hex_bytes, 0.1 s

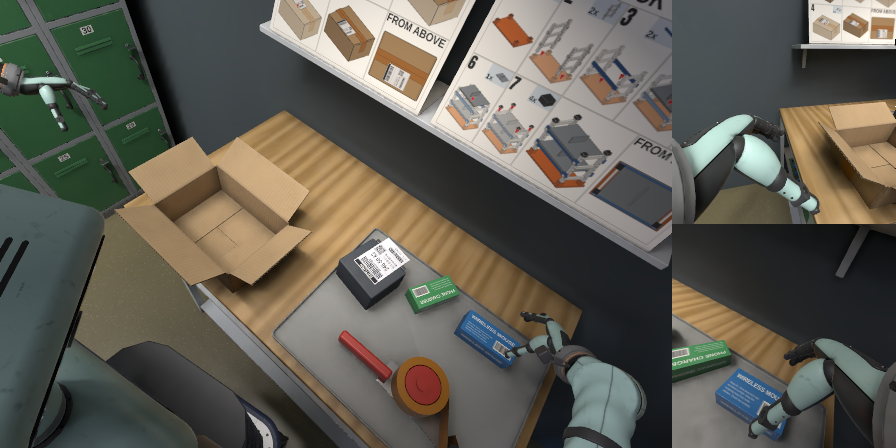R 448 666 221, -35 90 27, 61 -1 80, 81, tips 13 -10 103, 18 89 104, 3 90 105. L -506 565 648, 61 71 -36, -51 0 -86, 81, tips 13 10 103, 18 -89 104, 3 -90 105. Base. Camera 793, 9 82 57, 99 -11 0

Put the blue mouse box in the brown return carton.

7F780381D8008008000008008138068007F4806800800800800800800800800800000800800800800800800800800800800800800
